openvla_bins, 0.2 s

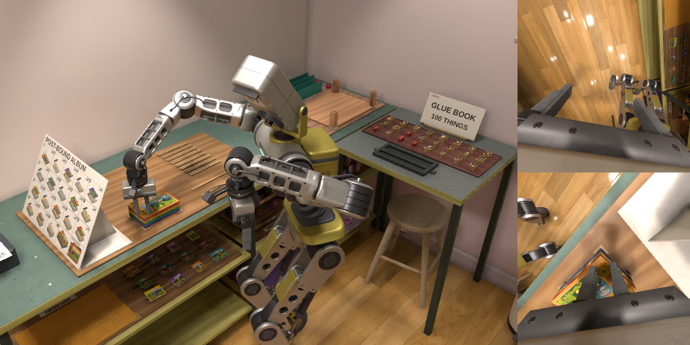R -413 137 1858, 1 85 53, -98 13 -17, 23. L -45 152 1358, 1 84 54, -25 -52 82, 110. Base. Camera 1185, -1 -84 -54

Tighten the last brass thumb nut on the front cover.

128 128 128 129 179 161 35 128 128 128 128 128 128 255 128 128 128
